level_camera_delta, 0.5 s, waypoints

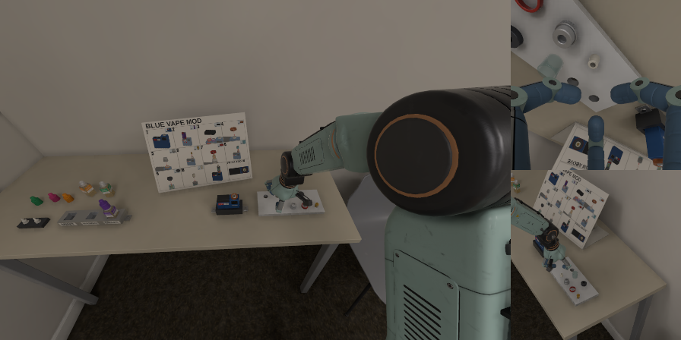R 88 576 451, -10 95 28, -94 1 -35, 35, tips 0 -25 133, 22 12 133, -22 13 133. Camera 1498, 0 69 73, 100 0 0

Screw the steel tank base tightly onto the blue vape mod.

R563527501468469485501t500500500i500500500m500500500
